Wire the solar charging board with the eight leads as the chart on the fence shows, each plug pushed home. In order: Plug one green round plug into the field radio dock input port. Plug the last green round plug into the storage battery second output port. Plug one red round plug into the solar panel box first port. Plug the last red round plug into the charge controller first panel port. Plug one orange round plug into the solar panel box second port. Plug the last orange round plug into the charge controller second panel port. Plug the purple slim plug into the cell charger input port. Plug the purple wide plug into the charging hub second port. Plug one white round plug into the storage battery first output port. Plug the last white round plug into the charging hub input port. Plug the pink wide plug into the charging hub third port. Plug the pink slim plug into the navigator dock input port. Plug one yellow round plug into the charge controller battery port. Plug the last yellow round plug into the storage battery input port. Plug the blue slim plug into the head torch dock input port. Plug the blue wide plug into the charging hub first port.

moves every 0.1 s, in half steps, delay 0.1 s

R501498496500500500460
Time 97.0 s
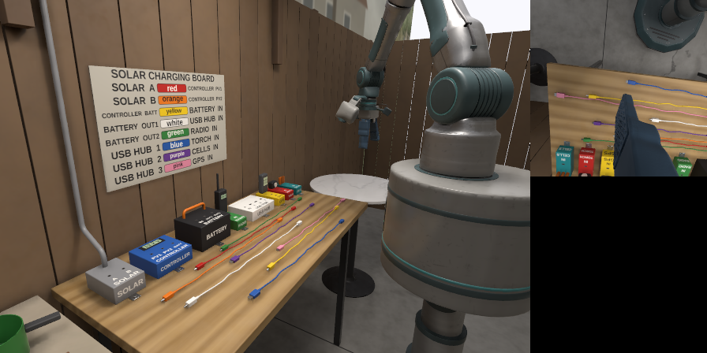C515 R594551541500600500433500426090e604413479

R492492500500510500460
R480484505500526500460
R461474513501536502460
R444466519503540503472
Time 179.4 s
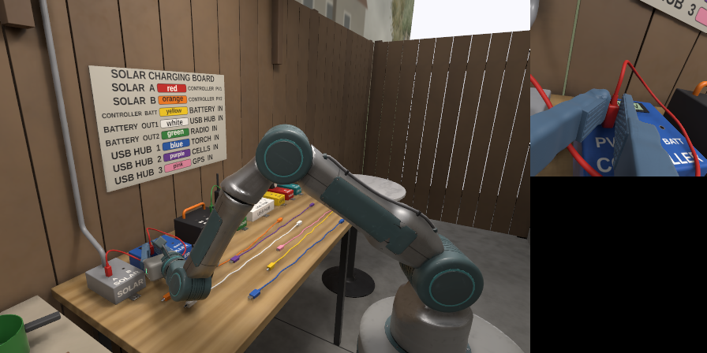C515 R416608454438504578578499562013e510527398

R502496501
R508496494
R516492488
R526484476
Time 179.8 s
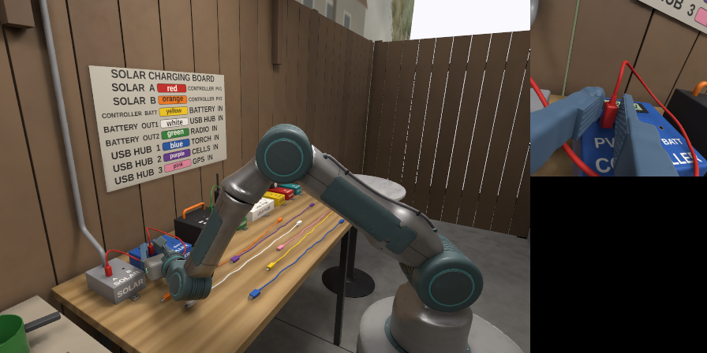C515 R416608454438503578578500562018e510526398

R532474468
R535458465501496496500
R534436470502490486500
R528434475502484478504
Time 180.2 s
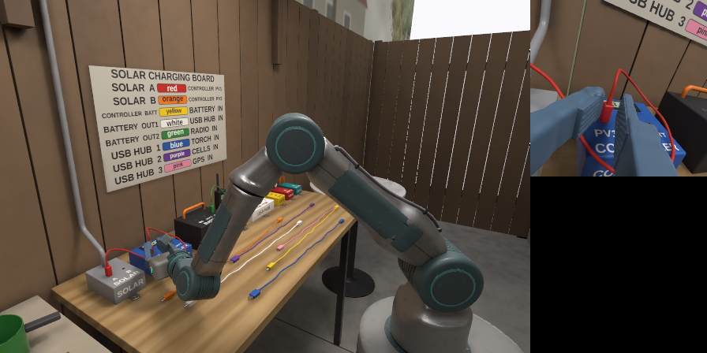C515 R421603448437504578578499563018e514521395

R521452479502480471500
R511478482505478468500
R504490487506478466500
R501498488508478467500
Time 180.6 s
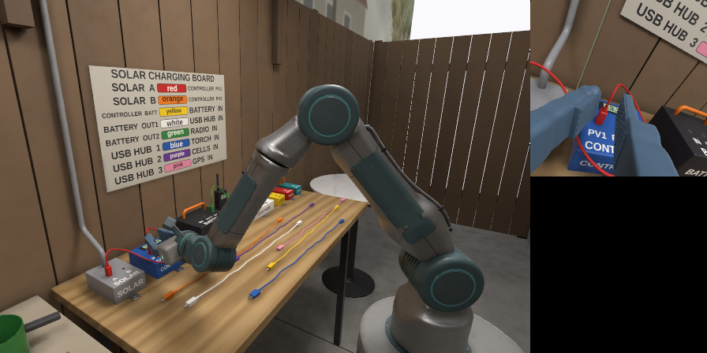C515 R425594443429515569567483572022e528508395

R502500486508478467500
R502502486507478469500
R502500486508476471500
R504502487508474471500
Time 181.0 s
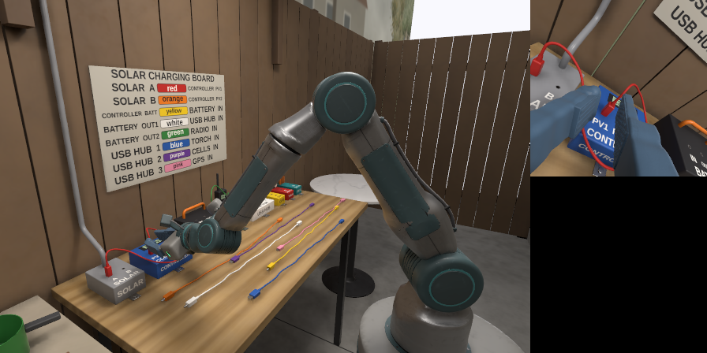C515 R425594440424531558547464581022e536503397

R504500487510474472500
R504500487510474472500
R502500486512474472500
R504500487512472474500
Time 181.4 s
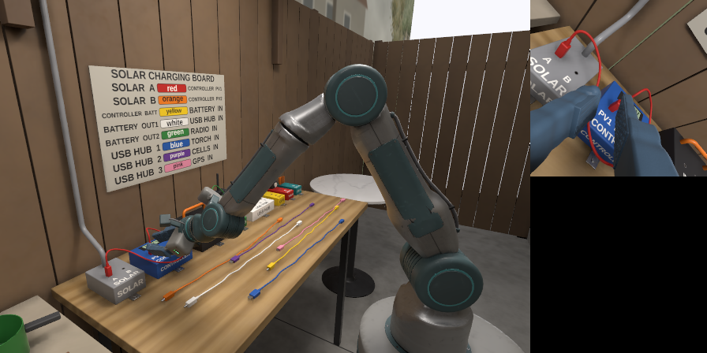C515 R425595438422541547525452584022e541499398

R504500487511472476500
R506500487511470476500
R504502485511470476500
R504500487513470477500
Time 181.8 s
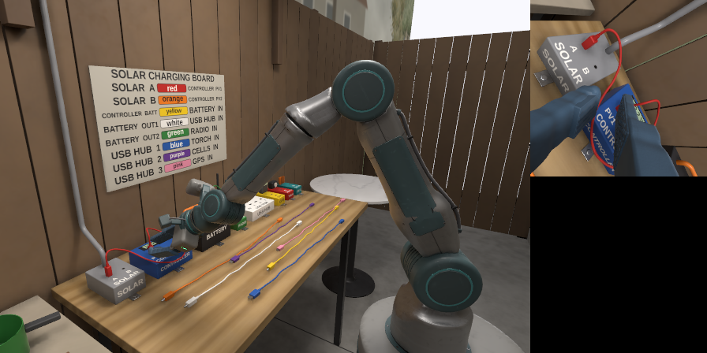C515 R425596435423554534495442581022e545497400

R504500487512470479500
R504500487512468479500
R504500487512468481500
R504500487512468481500
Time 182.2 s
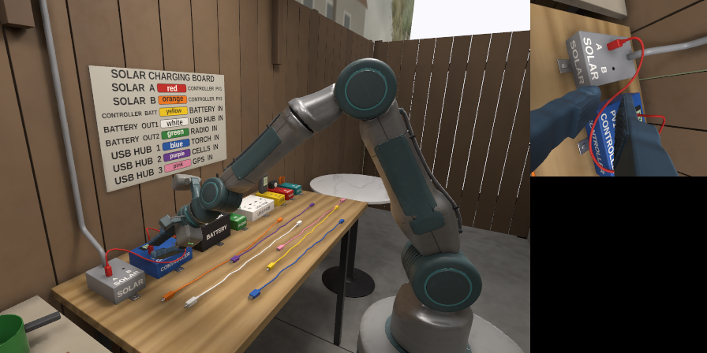C515 R425597432426563522468438572022e547497401

R504500487512468481500
R504498487513468483500
R504498487513466483500
R506498487511466482500
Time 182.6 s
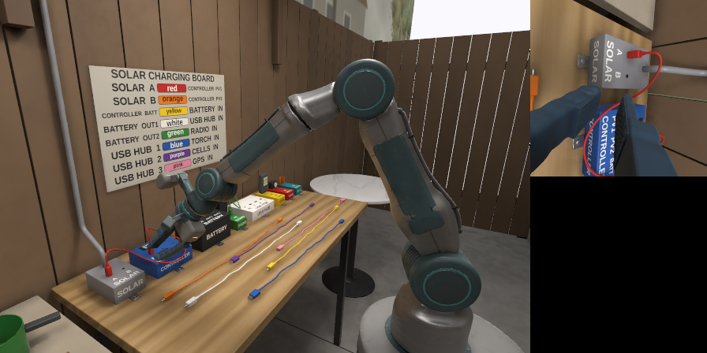C515 R426597429431571512445438556022e547497402

R504498487511466484500
R506500487511466484500
R506498487511466484500
R505498489510464486500
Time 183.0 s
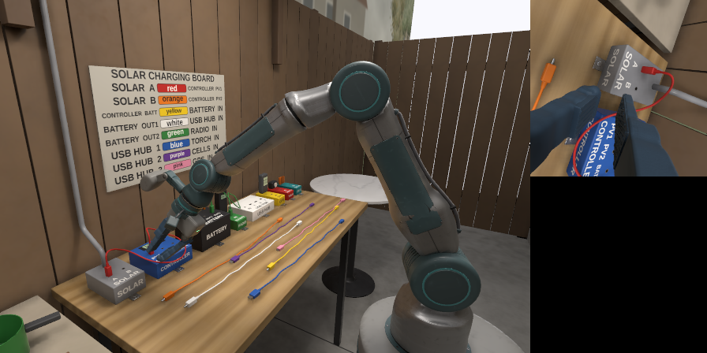C515 R426598427439579502426442535022e545498404

R505500489510464486500
R505500489510464486500
R505498489510464486500
R505498489510464486500
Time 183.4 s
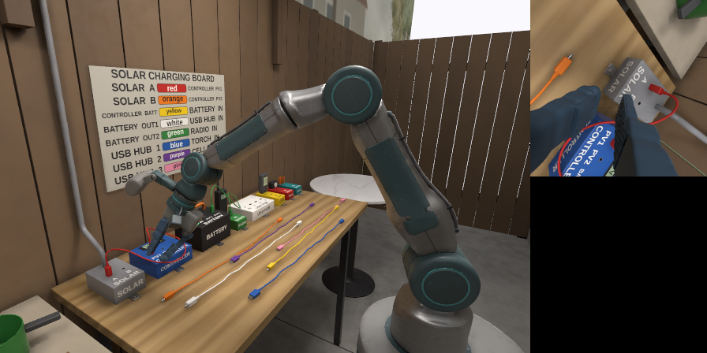C515 R427598424448585494415449510022e543499405

R505500489508464488500
R505500489508464488500
R507498492508464488500
R507498490508464488500
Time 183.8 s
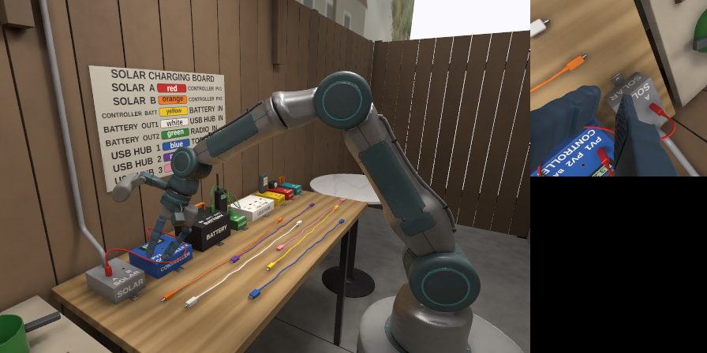C515 R427599422459590487411457485022e539502406

R507498490508464488500
R507500490506462487500
R507500492506462487500
R507498492506462487500
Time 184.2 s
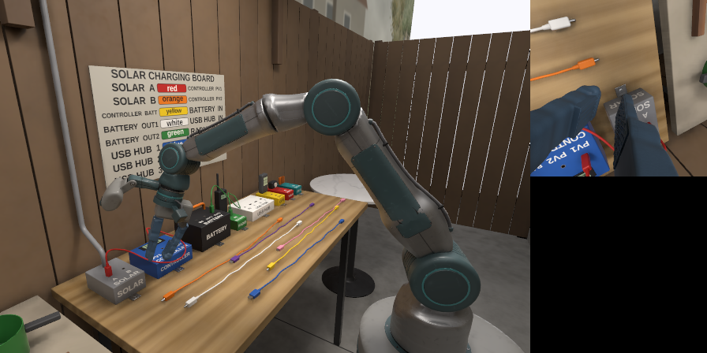C515 R428599420472594483415467459022e534505407

R507498492505462489500
R507498492503464488500
R508498494503464488500
R508498494504462487500
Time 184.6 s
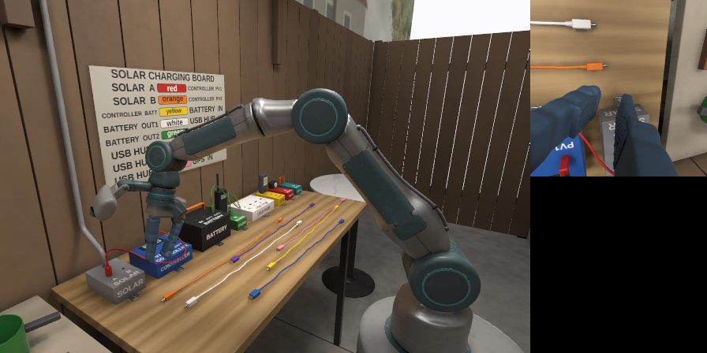C515 R429599418485597481426476437022e528509408

R506498493504462487500
R506500493502462486500
R508498494501464488500
R507498496501464488500
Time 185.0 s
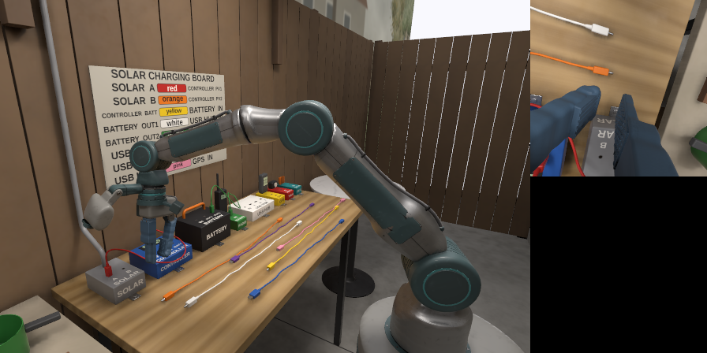C515 R429600417498598481442483420022e522515408

R507496496500462487500
R507498496500462485500
R507498498500464485500
R507498498496448493500
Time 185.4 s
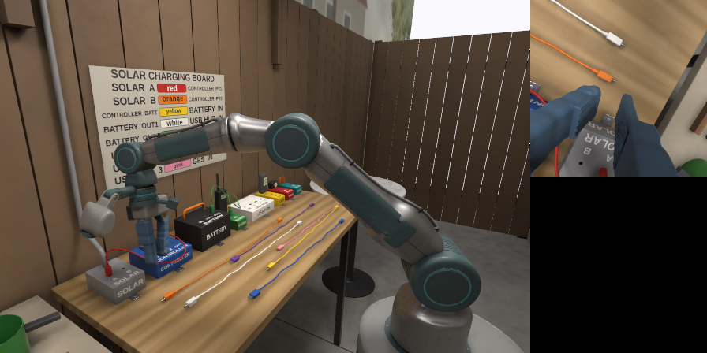C515 R431600416513598483467488406022e515521408

R504498499486418504500
R504496499480396513500
R502496501478390519500
R502496501478390519500
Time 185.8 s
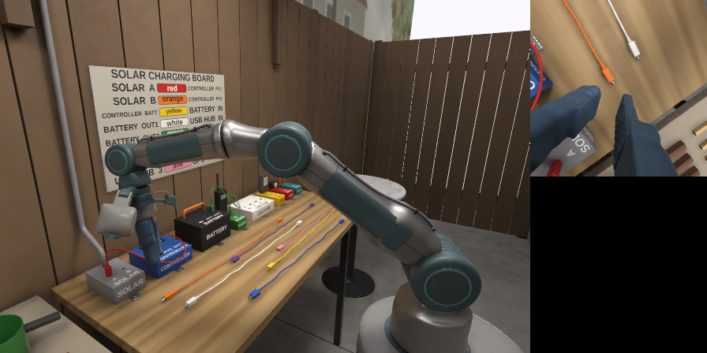C515 R431600416519597484515481403022e511526407

R504496501476388518500
R504498501482412513500
R502498501491454508500
hold
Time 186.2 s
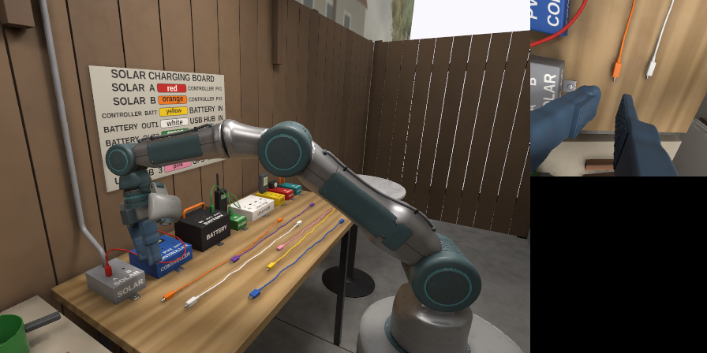C515 R431600416519597484580475446022e512526408

R502496499
hold
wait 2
R506496500
hold
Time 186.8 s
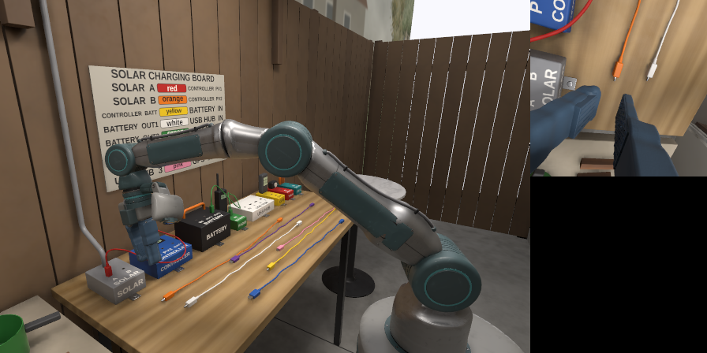C515 R431600416519597484581476447022e512526407

hold
hold
R520534504
R538570507
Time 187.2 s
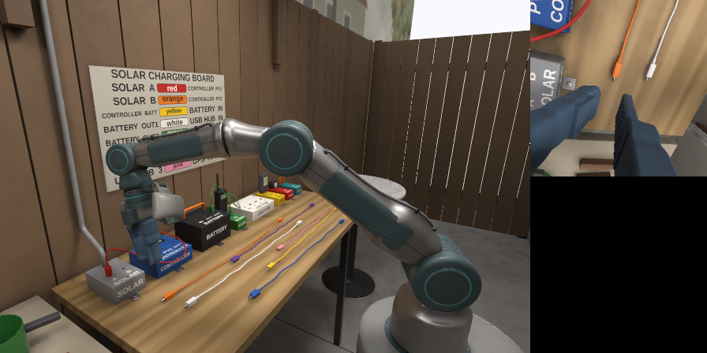C515 R431600416519597484581476447022e512525407

R548590508
R544586507
R531572507
R519554508
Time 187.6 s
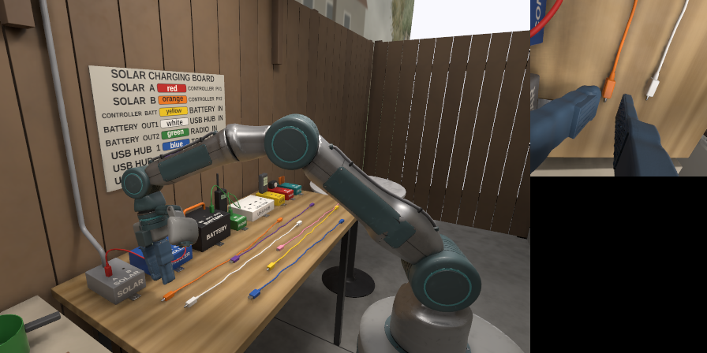C515 R438614417519597484581476447022e515522408

R507536506
R503524503
R502514501
R502508499
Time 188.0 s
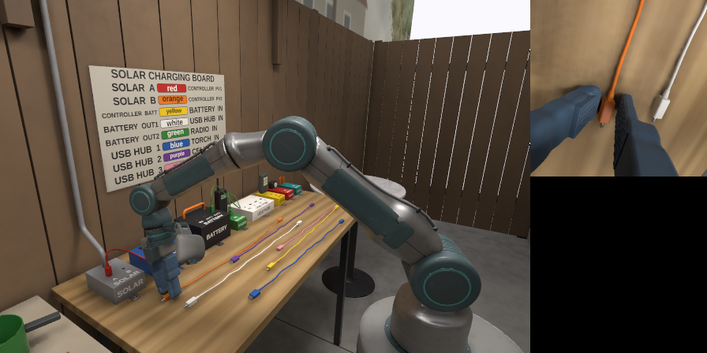C515 R441625418519597484581476447022e514524409

R502504499
R502504499498500499500
hold
hold
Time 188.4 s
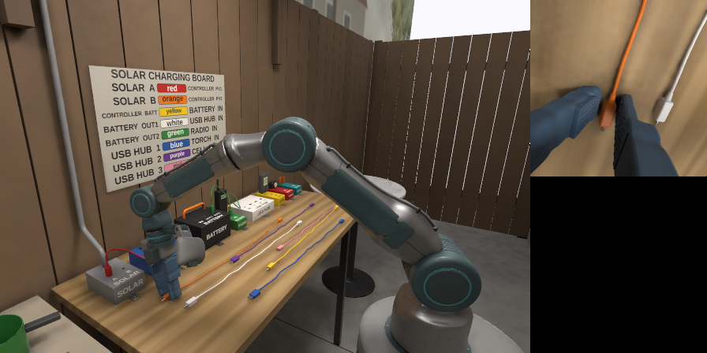C515 R441626418518597485581476447021e513524409

R504504499500500500479
hold
hold
hold
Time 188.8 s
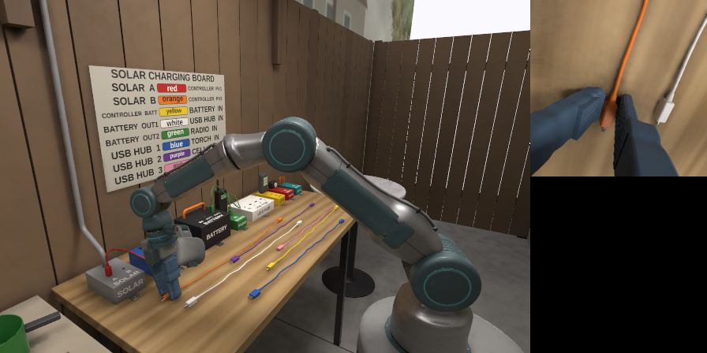C515 R440627418518597485582477447017e514524409

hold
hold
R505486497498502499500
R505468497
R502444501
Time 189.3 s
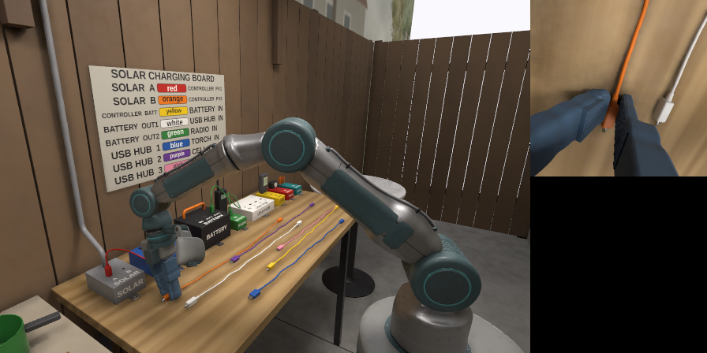C515 R441627418519597485581476447012e514524409

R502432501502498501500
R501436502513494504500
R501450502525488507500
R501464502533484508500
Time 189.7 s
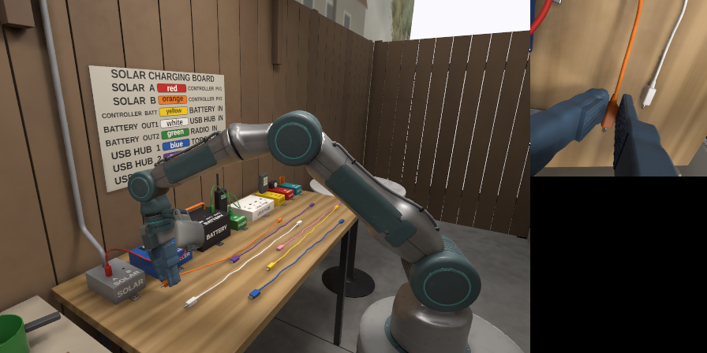C515 R441615418518598487582478447013e517519407

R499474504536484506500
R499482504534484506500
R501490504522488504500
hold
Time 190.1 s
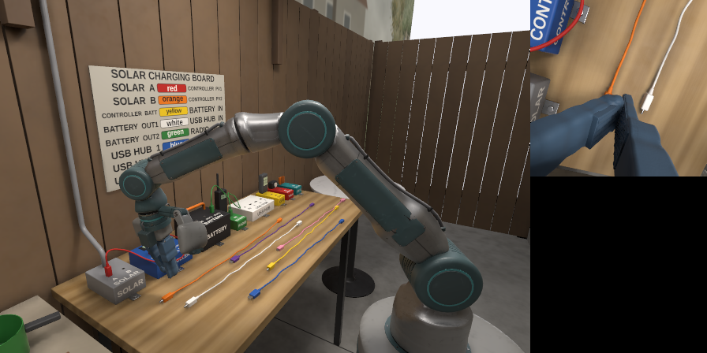C515 R440609419514598512588493453000e521514400

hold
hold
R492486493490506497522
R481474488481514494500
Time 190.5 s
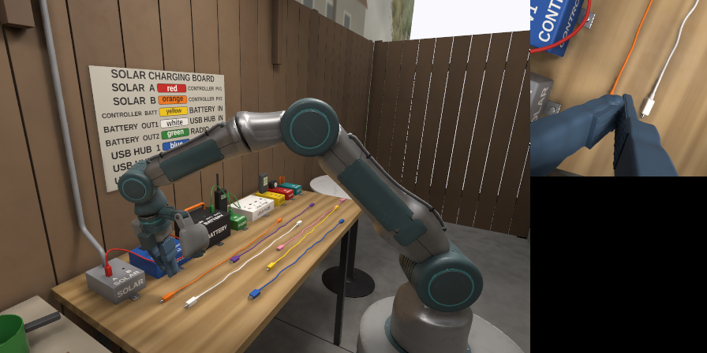C515 R440609419512598516589496455000e522514399

R468466487473516494500
R467464484471514493500
R468464482470512495500
R473470484472510496500
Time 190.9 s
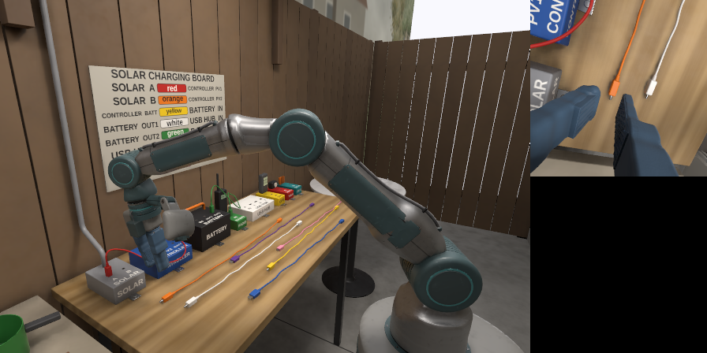C515 R434603417517598498584484449022e516520403

R486480492480506496500
hold
hold
hold
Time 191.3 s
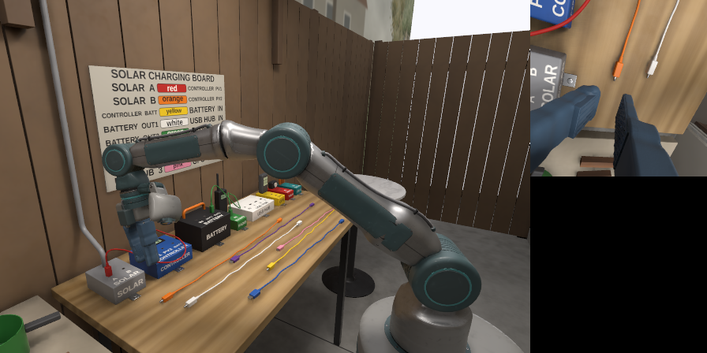C515 R430600415519597484581475448022e511527407

R520534502
R536572504499502502500
R548592506
R546586505499502502500
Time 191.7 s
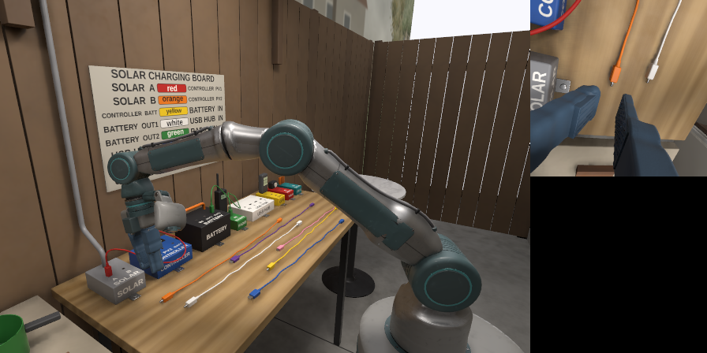C515 R433607415519597484581475447022e513524407

R532570505
R517554507502502501500
R507536506
R503526503
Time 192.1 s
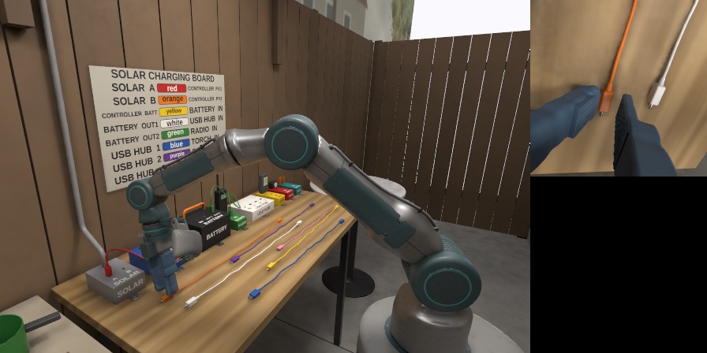C515 R440622416518597484581476446022e514523408

R502514501
R502508501
R502504499
hold
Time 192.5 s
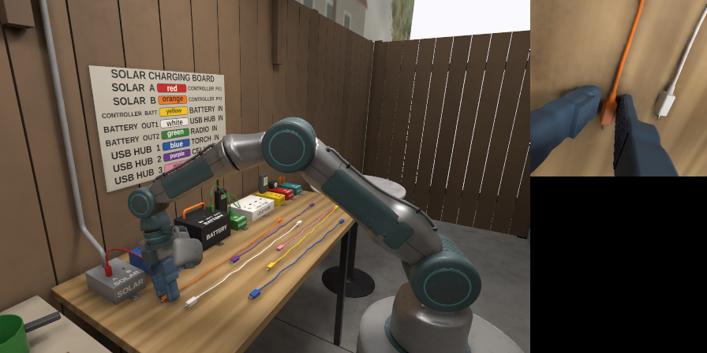C515 R440626416518597484581476446021e513524408

hold
R502504499498500499479
hold
hold
hold
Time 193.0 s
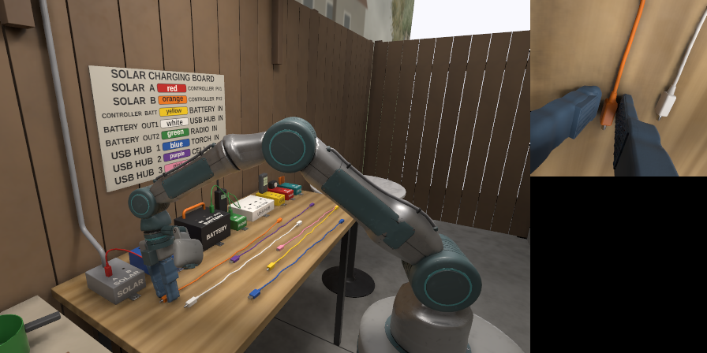C515 R440626417517597485581477446021e513524408

hold
hold
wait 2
R504488499
R504470499
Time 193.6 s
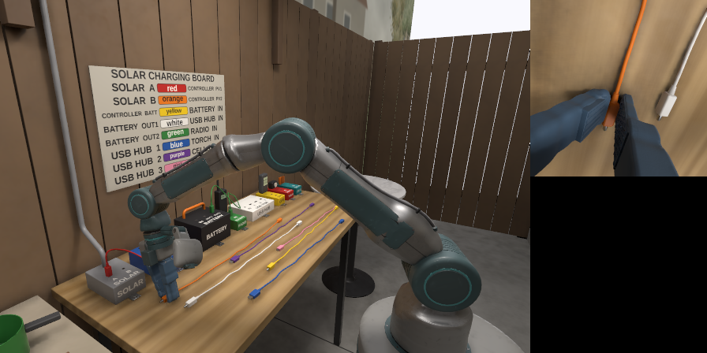C515 R440627416518597484581476446012e513524408

R504444499
R504430499502498501500
R501434502513494504500
R499448504527488508500
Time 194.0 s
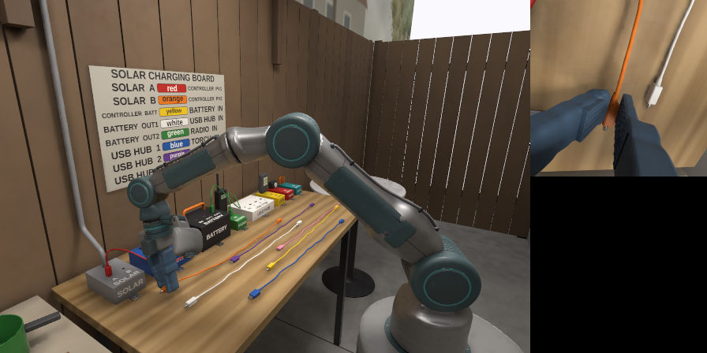C515 R440618416518597484581477446012e516521408

R499464504535484510500
R501474504535482508500
R499480504536480506500
R499484504536480506500
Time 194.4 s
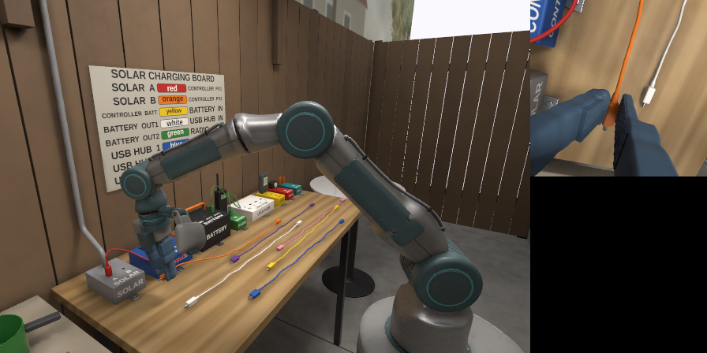C515 R439610417513599506587492451012e521515401

R499486504536478506500
R499486504534478506500
R498486501534478506500
R498486501532476505500
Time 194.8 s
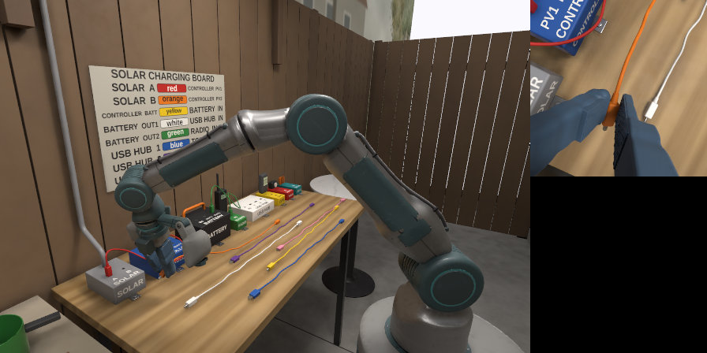C515 R439608418506595532593506465012e524511394

R498486501532476505500
R497484503532476505500
R498482501532474505500
R498484499530474503500
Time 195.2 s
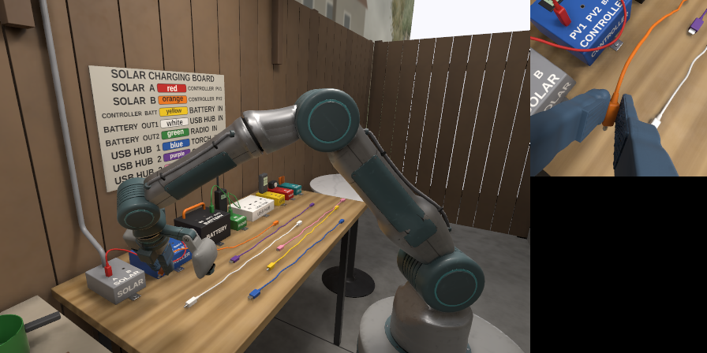C515 R438605418496585553598515483012e526509388

R498484499530474503500
R496484499530474503500
R498482501531474501500
R498482499531474501500
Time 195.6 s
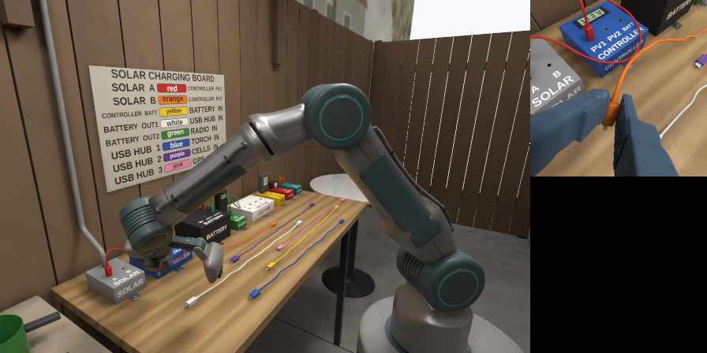C515 R436602418483572568598518506012e529507384

R496482499531474501500
R497482497531472501500
R497482497531474501500
R497482497530474503500
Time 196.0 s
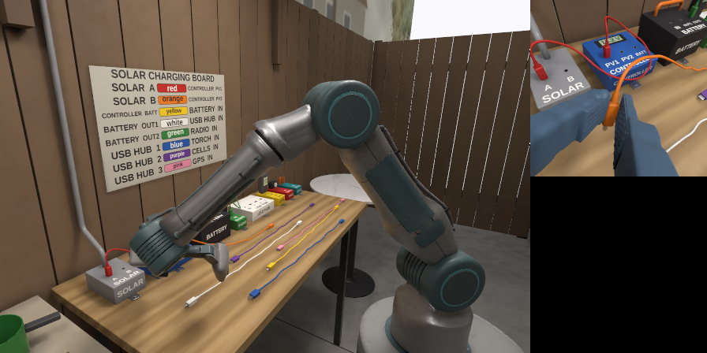C515 R435599418469556577595514528012e531506381

R497482497530474503500
R497482497531472501500
R497482495531472501500
R495482494530472503500
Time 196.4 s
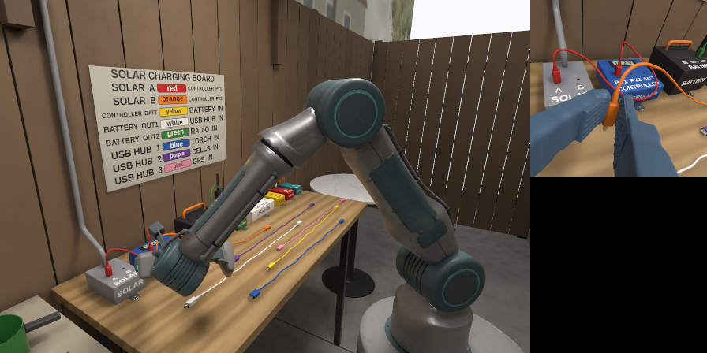C515 R434596417454539580588506548012e532506379

R490484499530474505500
R479488506527474506500
R452504523525480507500
R425518543520488510500
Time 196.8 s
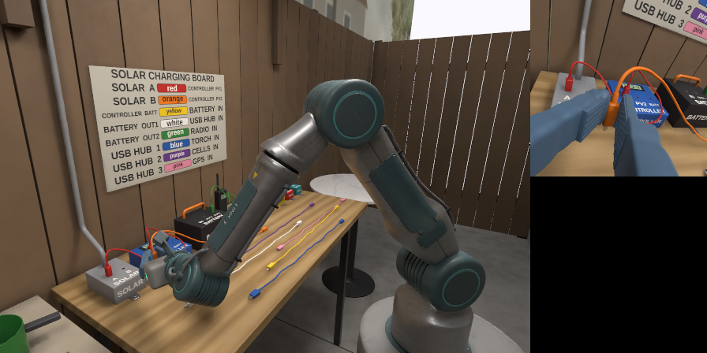C515 R431594417438521576577496564012e531506379

R409530555513498512500
R410532557506504514500
R412532558502508513500
R419530556500508513500
